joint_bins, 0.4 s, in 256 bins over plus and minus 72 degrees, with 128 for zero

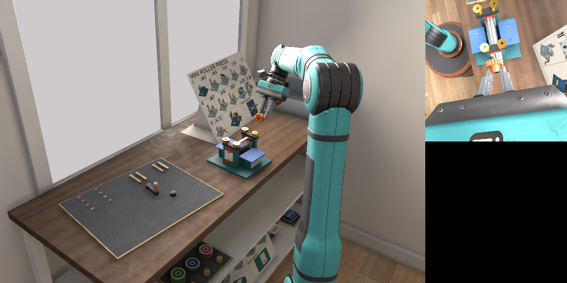R joints 66 6 97 21 100 41, 367 -486 149, 16 50 -85, 95 -30 0, 18. Camera 32 795 740, 34 -81 -47, -92 -39 2

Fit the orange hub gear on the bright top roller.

129 133 134 132 125 124 0
